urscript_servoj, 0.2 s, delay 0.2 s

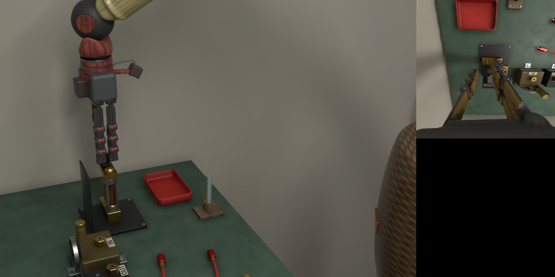R joints -2 50 11 64 0 56 -37, 786 26 157, 0 0 -100, -63 77 0, 33. Torso joints 309. Camera 369 988 654, 18 -89 -42, -98 -20 1
servoj([-0.0331, 0.8660, 0.1923, 1.1119, -0.0003, 0.9700, -0.6533])
rq_move(191)
set_torso([0.309])

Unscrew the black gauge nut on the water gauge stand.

servoj([-0.0329, 0.8637, 0.2011, 1.1065, 0.0015, 0.9690, 0.2307])
